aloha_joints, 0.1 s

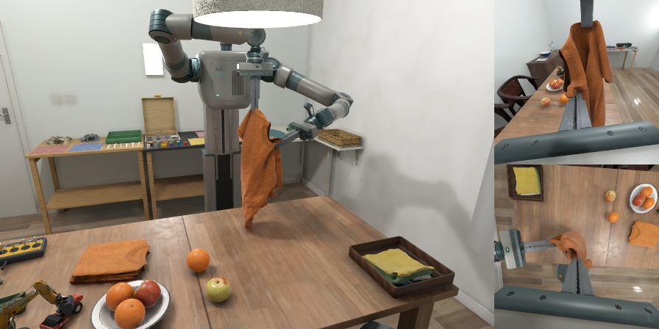R joints 113 16 -102 96 112 -83 80, 575 -5 550, 0 0 -100, -6 -100 0, 2. L joints 53 52 -67 105 121 -35 -56, 596 87 396, 16 -92 -36, -98 -20 7, 3. Torso joints 916. Base. Camera 1723 -375 712, -91 27 -32, 28 96 0
[0.918, 0.905, -1.176, 1.841, 2.107, -0.618, -0.985, 0.02, 1.979, 0.275, -1.782, 1.673, 1.947, -1.444, 1.394, 0.02, 0.916, 0.000, 0.000, 0.000]

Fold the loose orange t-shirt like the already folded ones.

[1.047, 0.929, -1.235, 1.862, 2.033, -0.733, -0.893, 0.03, 1.968, 0.300, -1.776, 1.698, 1.932, -1.448, 1.224, 0.00, 0.915, 0.000, 0.000, 0.000]
